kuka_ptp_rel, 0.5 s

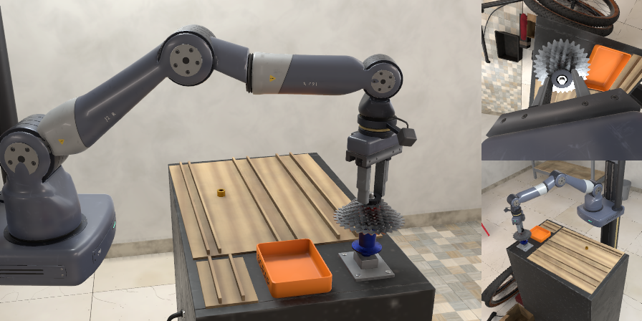R joints 3 64 27 0 89 -137, 711 -37 161, 0 -1 -100, -72 -69 1, 40. Torso joints 583. Base. Camera 508 -1065 624, -4 93 -36, 100 4 -1

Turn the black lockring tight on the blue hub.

PTP_REL {A1 0.06, A2 0.00, A3 0.09, A4 0.13, A5 -0.10, A6 57.53}
GRIP(33.9)
